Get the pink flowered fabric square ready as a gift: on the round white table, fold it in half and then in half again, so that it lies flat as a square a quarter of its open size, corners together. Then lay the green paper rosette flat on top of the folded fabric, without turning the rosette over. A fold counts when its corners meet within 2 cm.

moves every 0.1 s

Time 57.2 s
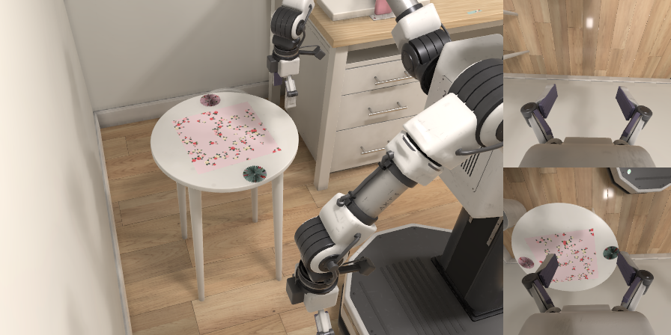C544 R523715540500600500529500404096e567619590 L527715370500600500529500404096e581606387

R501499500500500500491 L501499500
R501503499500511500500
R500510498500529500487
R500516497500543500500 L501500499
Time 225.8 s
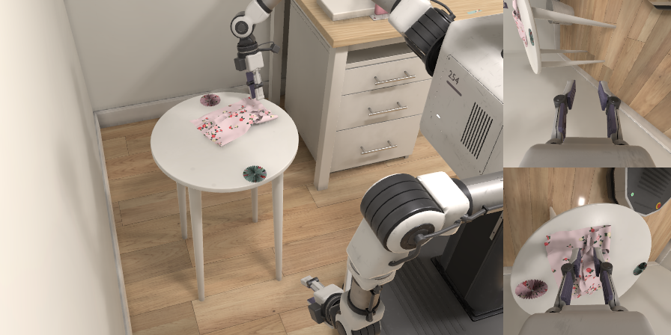C544 R505745583519594471551466421022e555643600 L534761414470562572532578446040e556648375

R499484504
R498480505
R498480505
R500487503
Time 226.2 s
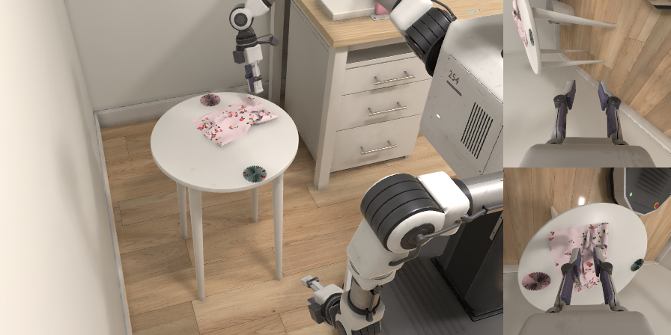C544 R504739585518594471551466421022e558642603 L534761414470562572532578446040e556648375

R501493501
hold
hold
R492497492503500502515
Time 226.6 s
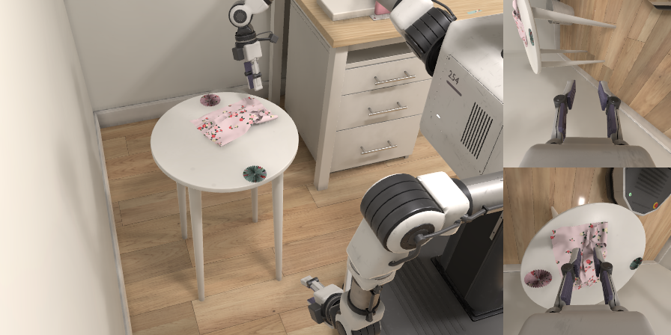C544 R503738585519594471551466421022e559642603 L534761414470562572532578446040e556648375

R483496484506500504527
R477495478508500505500
R478496477509500506515
R478498478509500507500
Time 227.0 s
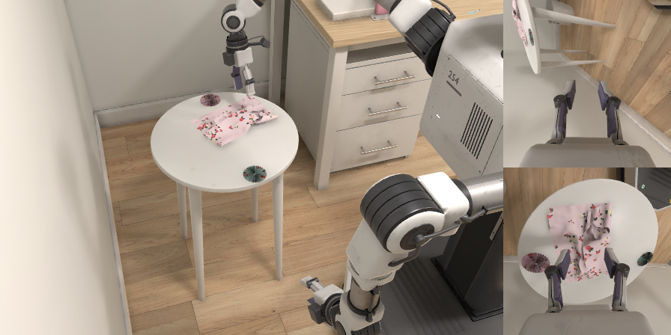C544 R495737578513597480553476419059e550634594 L534761414470562572532578446040e556648375

R479500478509500507507
R480502479509501507500
R482504479509500507504
R485505480508500507500
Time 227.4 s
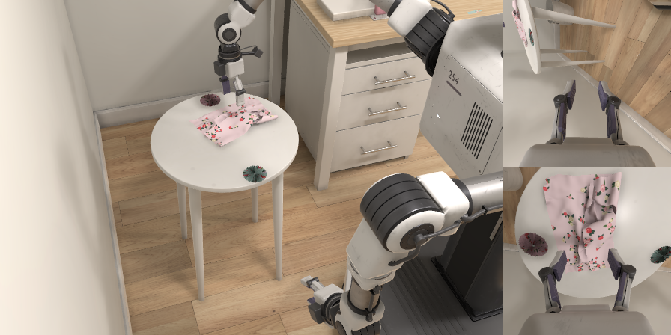C544 R486738569504600494554493416070e541629582 L534761414470562572532578446040e556648375

R488506483507500506500
R493504489
R497501495502500502500
hold
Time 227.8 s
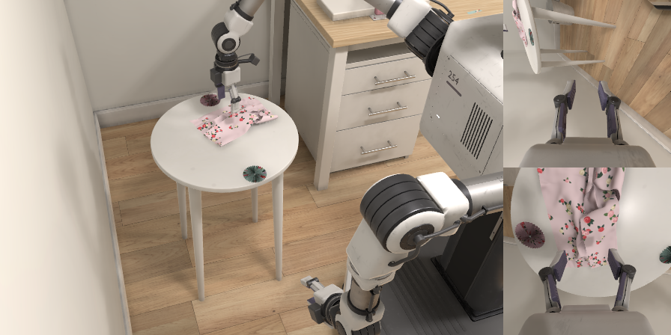C544 R483740565500600500555500416070e536627575 L534761414470562572532578446040e556648375

hold
hold
R501498500
R501497500e500503499 L501499499e500501500
Re501504500 L501498500
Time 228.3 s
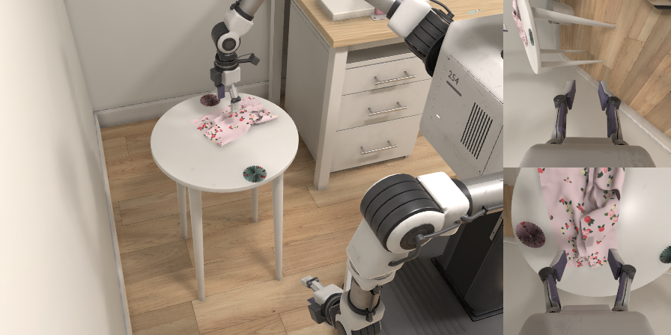C544 R483740566500600500555500416070e536627575 L534761414470562572532578446040e557648375

R502498500e503506501 L501498500e501500501
Re503507501 Le502501501
Re504508502 Le502502501
Re505510502 Le503501501
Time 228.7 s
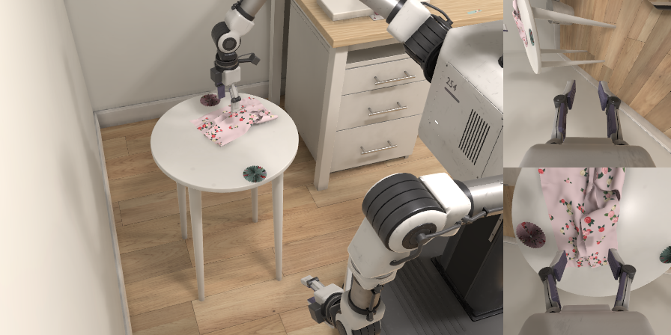C544 R483740566500600500554500416070e539629577 L534760414470562572532578446040e557648375

Re506511502 Le504501501
Re507512502 Le505501501
Re507512502 Le505502501
Re507513501 Le505502501
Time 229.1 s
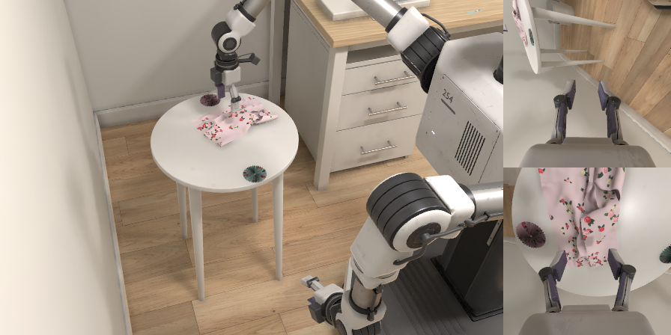C544 R483740566499600500555500416070e542634579 L534760414470563572532578446040e559648376

Re506513501 Le506502502
Re506513501 Le506502502
Re506513500 Le507503502
Re506513500 Le507503502
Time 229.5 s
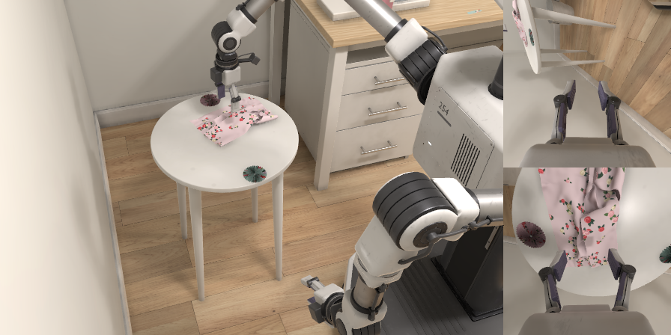C544 R483740566499600500554500416070e546639580 L535760414470563572532578446040e562648376

Re506514499 Le508503502
Re505514499 Le508503502
Re505513499 Le508504502
Re503511498 L501500500e506504502
